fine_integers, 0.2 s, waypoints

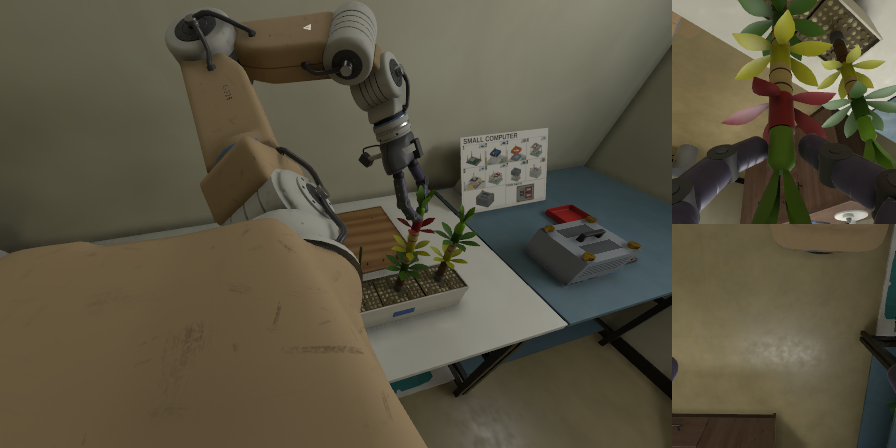R 366 -181 307, 0 0 -100, 0 100 0, 126, tips 0 -74 146, 0 74 147. L 279 409 331, 33 -37 -87, 75 66 0, 17, tips 0 17 146, 0 -17 146. Base. Head 77 40. Camera 38 85 615, 17 74 -65, 97 -23 0
36620,-18106,30723,-1,-31403,19,12610,0,-7442,14611,0,7367,14672,27870,40900,33077,10846,24169,-2923,1719,0,1675,14554,0,-1704,14584,0,0,0,13418,7057

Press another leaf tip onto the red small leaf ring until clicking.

36599,-18181,30718,7,-31418,-4,12610,0,-7436,14613,0,7360,14675,27955,40828,33041,10849,24169,-2910,1767,0,1633,14545,0,-1710,14557,4,11,-8,13403,7060
